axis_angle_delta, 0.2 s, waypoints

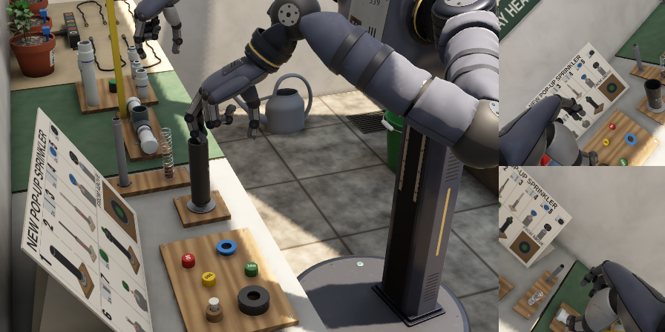R 516 -173 1071, -1 0 -100, 100 -5 -1, 36, tips 15 11 125, 15 80 126, 6 44 74, -10 40 66, -21 39 60. L 530 217 1067, 0 1 -100, -92 39 0, 63, tips 15 -8 124, 24 -85 125, 6 -86 125, -10 -40 66, -21 -39 60. Base. Camera 880 1049 1546, -36 -78 -52, -90 43 -1

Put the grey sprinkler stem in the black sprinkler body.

right position: 4.5 1.5 -2.9; rotation: -0.11 -0.21 -0.97 2.1; gripper: 2.6; thumb: 0.0 0.9 0.0; index: 0.0 -0.4 0.0; middle: 0.0 0.0 0.1; ring: 0.0 -0.1 0.1; little: 0.1 0.0 0.0
left position: -0.9 -1.3 -3.1; rotation: -0.03 0.02 -1.00 14.5; gripper: 5.8; thumb: 0.0 0.0 0.0; index: 0.0 0.1 0.0; middle: 0.0 0.1 0.0; ring: 0.1 0.0 0.0; little: 0.1 0.0 0.0
base: 0.0 0.0 0.0
